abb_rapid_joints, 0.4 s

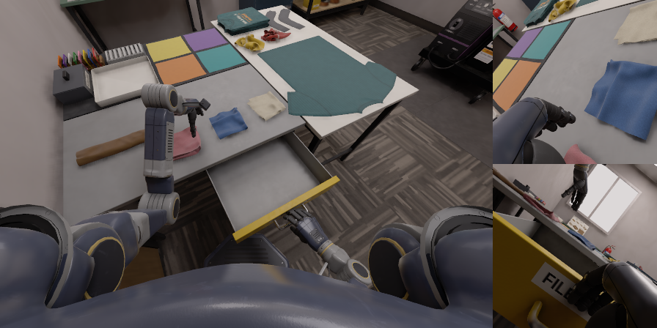R joints 12 -48 20 99 104 -64 -120, 226 -167 698, 46 34 -82, 69 45 57, 37, tips 15 20 124, 21 73 126, 4 73 125, -13 74 122, -27 76 109. L joints 12 35 -14 92 9 -89 1, 573 195 872, 0 0 -100, -100 9 0, 96, tips 15 12 123, 21 -102 125, 4 -106 125, -12 -107 122, -28 -101 104. Torso joints 527. Base. Head 0 60. Camera 98 0 1371, 50 0 -87, 0 -100 0
T_ROB_R: MoveAbsJ [11.5,-48.3,19.8,99.4,104.1,-64.0,-120.0], vmax, fine, tool0;
T_ROB_R: g_MoveTo 37.4;
T_ROB_R: Set_thumb [15.2,20.4,124.2];
T_ROB_R: Set_index [21.4,73.0,125.5];
T_ROB_R: Set_middle [3.7,72.5,125.2];
T_ROB_R: Set_ring [-12.8,73.5,122.1];
T_ROB_R: Set_little [-27.3,75.8,109.1];
T_ROB_L: MoveAbsJ [11.8,34.5,-14.2,92.4,9.4,-88.8,0.7], vmax, fine, tool0;
T_ROB_L: g_MoveTo 96.0;
T_ROB_L: Set_thumb [14.8,12.2,123.0];
T_ROB_L: Set_index [20.9,-101.7,125.5];
T_ROB_L: Set_middle [3.7,-106.1,125.3];
T_ROB_L: Set_ring [-12.1,-106.8,121.6];
T_ROB_L: Set_little [-27.6,-101.5,103.8];
Set_torso [526.9];
Set_base [0.0,0.0,0.0];
Set_head [0.1,60.0];

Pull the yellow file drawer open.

T_ROB_R: MoveAbsJ [11.4,-48.2,19.7,99.5,103.9,-63.9,-119.9], vmax, fine, tool0;
T_ROB_R: g_MoveTo 39.1;
T_ROB_R: Set_thumb [15.4,20.5,124.3];
T_ROB_R: Set_index [21.4,73.1,125.5];
T_ROB_R: Set_middle [4.7,77.0,126.3];
T_ROB_R: Set_ring [-12.7,73.2,122.1];
T_ROB_R: Set_little [-27.9,75.3,108.8];
T_ROB_L: Set_thumb [14.8,12.6,122.9];
T_ROB_L: Set_index [21.0,-105.5,124.0];
T_ROB_L: Set_middle [3.6,-106.1,125.3];
T_ROB_L: Set_ring [-12.1,-107.0,121.6];
T_ROB_L: Set_little [-28.1,-104.2,102.1];
Set_base [1.0,4.6,1.4];
Set_head [0.2,60.0];
